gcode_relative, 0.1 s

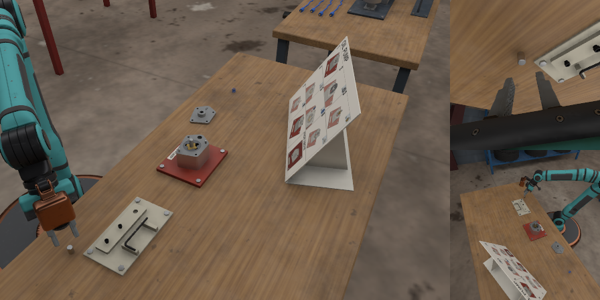R 439 -185 64, 45 -16 -88, 34 94 0, 34. Camera 1056 -419 815, -44 61 -66, 81 59 1

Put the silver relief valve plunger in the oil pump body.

G91 G1 X0.0 Y-0.9 Z-8.0
